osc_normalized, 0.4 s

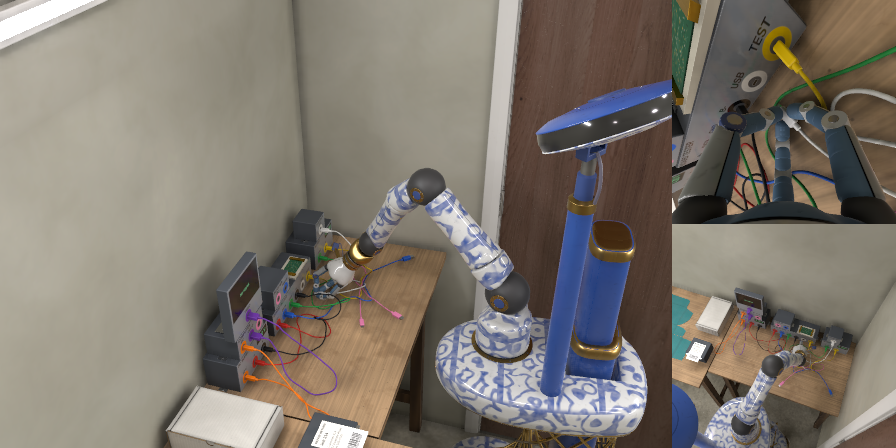R 609 -190 856, 65 4 -76, -76 -3 -65, 9, tips 0 -10 145, 13 5 146, -12 5 146. Base. Camera 140 1453 2189, 20 -82 -54, -98 -21 -4

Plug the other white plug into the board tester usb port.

[-0.001, 0.000, 0.019, 0.000, 0.000, 0.000, 1.00, 0.000, 0.006, 0.000, -0.007, -0.004, -0.005, 0.006, -0.006, -0.004, 0.000, 0.000, 0.000]
